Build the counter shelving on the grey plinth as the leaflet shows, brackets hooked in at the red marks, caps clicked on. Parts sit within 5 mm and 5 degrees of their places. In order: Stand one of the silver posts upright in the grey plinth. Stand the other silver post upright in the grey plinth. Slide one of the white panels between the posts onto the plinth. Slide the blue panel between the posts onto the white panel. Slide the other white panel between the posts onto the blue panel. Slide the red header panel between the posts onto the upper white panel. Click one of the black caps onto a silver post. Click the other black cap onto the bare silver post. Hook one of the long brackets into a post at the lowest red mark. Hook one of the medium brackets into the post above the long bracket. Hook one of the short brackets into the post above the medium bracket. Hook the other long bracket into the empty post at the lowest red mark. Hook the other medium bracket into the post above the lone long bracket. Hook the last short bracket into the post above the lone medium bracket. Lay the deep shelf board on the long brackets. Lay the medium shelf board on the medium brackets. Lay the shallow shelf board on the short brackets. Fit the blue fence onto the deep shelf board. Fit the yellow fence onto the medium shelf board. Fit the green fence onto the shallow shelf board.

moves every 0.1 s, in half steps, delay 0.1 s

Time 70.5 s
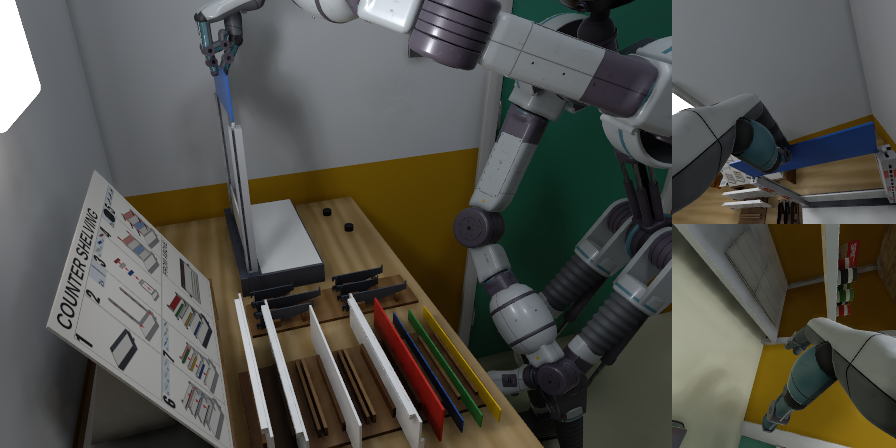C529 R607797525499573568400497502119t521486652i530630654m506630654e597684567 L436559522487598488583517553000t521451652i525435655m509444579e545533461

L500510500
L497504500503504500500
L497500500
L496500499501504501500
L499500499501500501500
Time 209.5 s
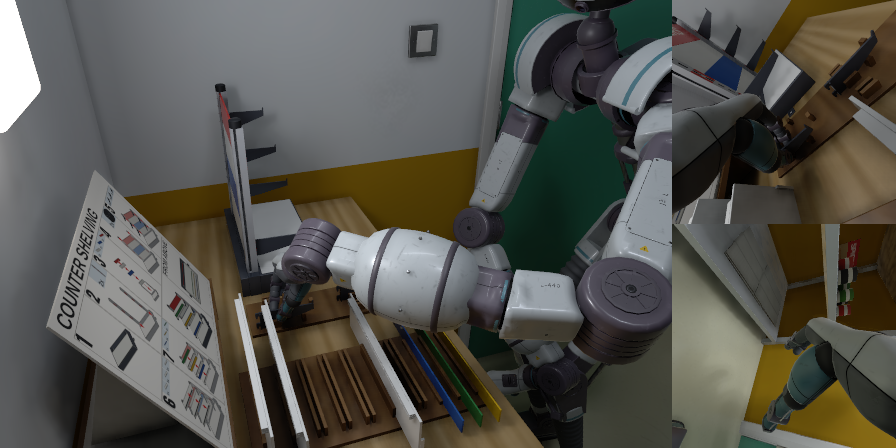C529 R607797525499573568400497502119t521486652i530630654m506630654e597685567 L467664450468595499525507404000t521452652i534434654m509433654e592616386

L500478500t504470487
L501454501i497515494
L503428506
L504414516
L508416540500498500500e487464496
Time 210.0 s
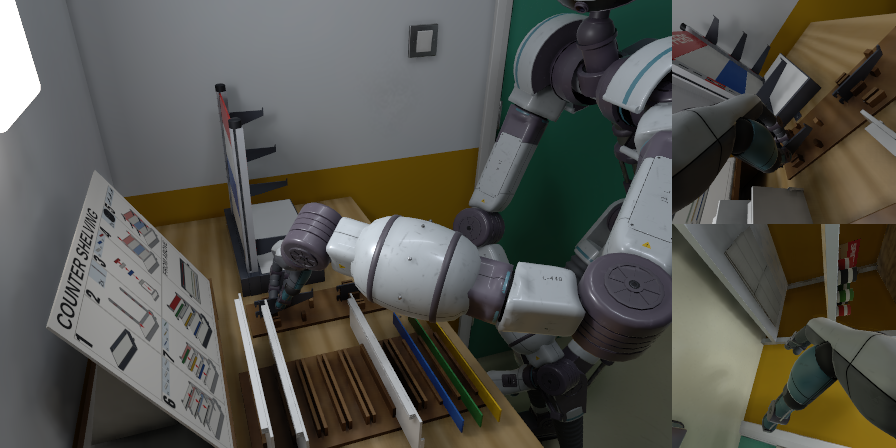C529 R607797525499573569400497502119t521486652i530630654m506630654e597685567 L467653451467595499525507404000t522451652i534434654m510433653e591612384

L513428565500494500500
L517436581500492500500
L520440587503492500500
L517442587503490500500
L514442586500490500500e466476519
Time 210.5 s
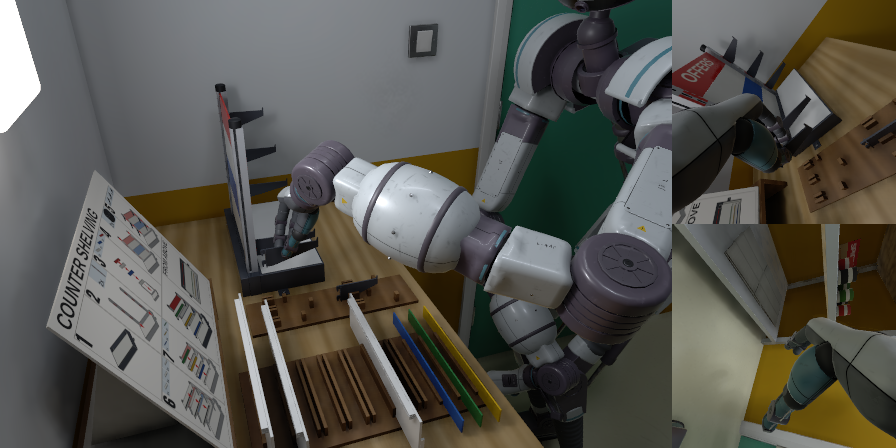C529 R607797525499573569400497502119t521486652i530630654m506630654e597684567 L471634470467594497532508406000t522451652i534434654m510433653e585605387

L516444588500488500500e461474523
L513444585501488501500e460478528
L497452572503490500500e457482533
L479462553501490499500
L466482525
